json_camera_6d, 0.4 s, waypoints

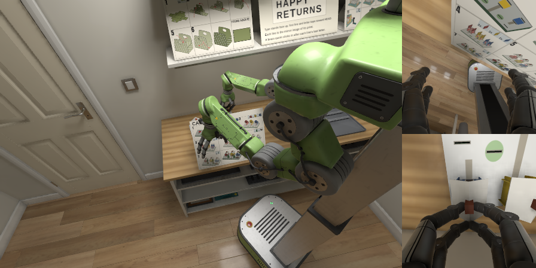R 185 -178 1271, 9 61 79, -97 25 -8, 8, tips 19 -11 147, 18 13 146, -18 5 146, -18 -6 146. L 60 62 917, 10 68 72, 80 -49 36, 126, tips 18 74 147, 18 -74 147, -18 -74 147, -18 74 147. Base. Camera 932, -10 -68 -73
{"right": {"position": [0.185, -0.178, 1.271], "rotation": [0.247, 0.754, -0.608, -0.965, 0.248, -0.084], "gripper": 0.008, "thumb": [0.019, -0.011, 0.147], "index": [0.018, 0.013, 0.146], "middle": [-0.018, 0.005, 0.146], "ring": [-0.018, -0.006, 0.146]}, "left": {"position": [0.060, 0.062, 0.917], "rotation": [-0.599, -0.542, 0.590, 0.795, -0.492, 0.355], "gripper": 0.126, "thumb": [0.018, 0.074, 0.147], "index": [0.018, -0.074, 0.147], "middle": [-0.018, -0.074, 0.147], "ring": [-0.018, 0.074, 0.147]}, "base": [0.000, 0.000, 0.000]}

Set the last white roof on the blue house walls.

{"right": {"position": [0.186, -0.174, 1.275], "rotation": [0.247, 0.754, -0.608, -0.965, 0.248, -0.085], "gripper": 0.000, "thumb": [0.019, -0.001, 0.142], "index": [0.018, -0.003, 0.139], "middle": [-0.018, -0.009, 0.139], "ring": [-0.018, 0.008, 0.139]}, "left": {"position": [0.059, 0.062, 0.917], "rotation": [-0.599, -0.542, 0.590, 0.795, -0.491, 0.356], "gripper": 0.126, "thumb": [0.018, 0.074, 0.147], "index": [0.018, -0.074, 0.147], "middle": [-0.018, -0.074, 0.147], "ring": [-0.018, 0.074, 0.147]}, "base": [0.000, 0.000, 0.000]}
